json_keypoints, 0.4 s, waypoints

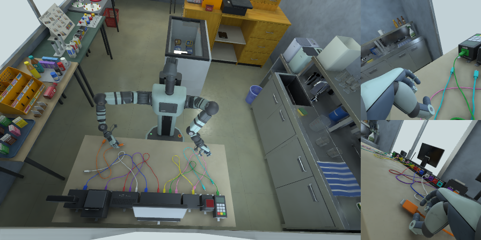R 361 -385 11, 13 49 -86, 87 36 34, 12, tips 14 23 90, 14 57 92, 5 36 62, -8 33 55. L 456 312 134, 42 0 -91, 0 -100 0, 22, tips 14 -16 90, 14 -63 91, 6 -36 62, -8 -34 56. Base. Camera 934 -9 1336, -55 9 -83, -2 99 12
{"right": {"points": [345.2, -443.9, 114.3, 347.4, -390.7, 5.6, 375.1, -379.4, 16.3], "thumb": [14.1, 22.5, 90.2], "index": [14.4, 57.2, 91.8], "middle": [5.1, 36.5, 62.4], "ring": [-8.3, 33.5, 55.1]}, "left": {"points": [405.2, 312.4, 242.5, 456.1, 291.4, 133.8, 456.1, 333.2, 133.8], "thumb": [13.6, -15.6, 90.3], "index": [13.5, -63.5, 91.4], "middle": [5.6, -36.5, 62.1], "ring": [-8.2, -33.9, 55.8]}, "base": [0.0, 0.0, 0.000]}

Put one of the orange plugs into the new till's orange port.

{"right": {"points": [347.6, -445.8, 104.3, 349.5, -392.4, -4.3, 377.3, -381.1, 6.4], "thumb": [14.6, 21.7, 90.4], "index": [14.4, 57.3, 91.8], "middle": [5.3, 36.3, 62.9], "ring": [-8.3, 33.4, 55.1]}, "left": {"points": [404.8, 312.5, 242.6, 455.7, 291.2, 134.0, 455.7, 333.7, 133.9], "thumb": [13.7, -15.5, 90.2], "index": [13.6, -63.5, 91.4], "middle": [5.6, -36.5, 62.2], "ring": [-8.2, -33.9, 55.9]}, "base": [0.0, 0.2, 0.000]}
